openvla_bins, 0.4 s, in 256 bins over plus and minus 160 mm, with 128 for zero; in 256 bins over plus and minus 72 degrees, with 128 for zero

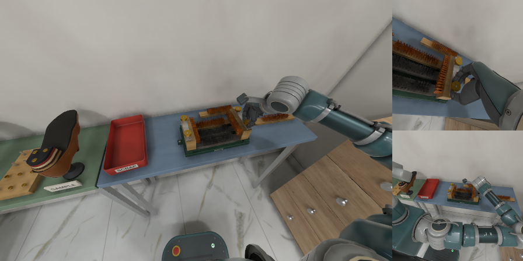R 215 -37 545, 0 66 75, 2 -75 66, 28, tips 15 24 125, 24 68 125, 6 67 125, -10 40 66, -21 39 60. Base. Camera 1299, 0 -67 -75

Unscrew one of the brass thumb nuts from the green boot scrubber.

127 126 127 128 115 114 18 129 141 125 128 123 127 128 122 126 128 128 126 128 128 126 128 128 128
